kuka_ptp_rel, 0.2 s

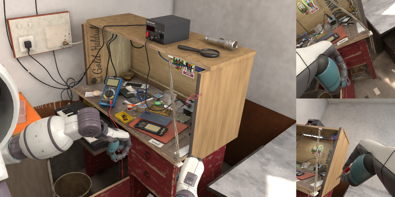R joints 12 38 -16 103 -5 10 56, 671 -222 891, 68 53 -50, 57 5 82, 0, tips 21 43 153, 24 70 155, 9 56 79. L joints 20 15 -31 117 -9 -84 47, 571 58 794, 3 -8 -100, -98 -21 -1, 0, tips 24 -50 132, 28 -66 135, 9 -55 84. Torso joints 526. Base. Camera 19 -733 1592, 58 66 -47, 76 -65 3

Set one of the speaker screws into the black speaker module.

R: PTP_REL {A1 1.24, A2 -0.79, A3 -3.37, A4 -4.11, A5 -0.49, A6 5.17, A7 -0.52}
L: PTP_REL {A1 2.76, A2 -0.65, A3 -0.14, A4 1.25, A5 2.76, A6 -2.92, A7 -3.11}
